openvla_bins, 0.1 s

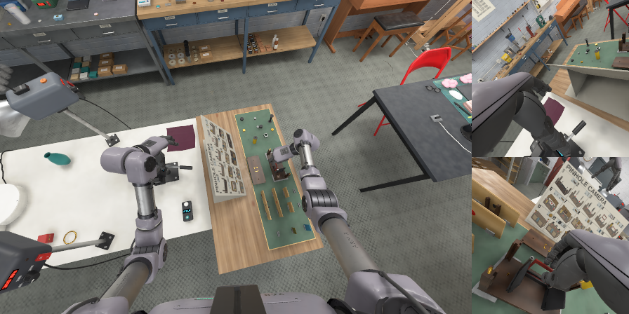R 229 33 897, -8 37 93, -98 14 -14, 14, tips 14 31 124, 22 60 125, 5 60 124, -12 41 60, -27 39 54. L -286 -9 669, 0 36 93, -29 89 -34, 96, tips 15 12 123, 26 -105 124, 5 -106 125, -16 -106 122, -40 -102 103. Base. Head -3 69. Camera 939, 0 -36 -93

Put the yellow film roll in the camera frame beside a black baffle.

128 128 128 128 128 128 40 128 128 128 128 128 128 128 128 128 128 128 128 128 128 129 128 128 128 128 128 128 255 128 128 128 128 128 128 128 128 128 128 128 128 128 128 128 128 128 128 128 128
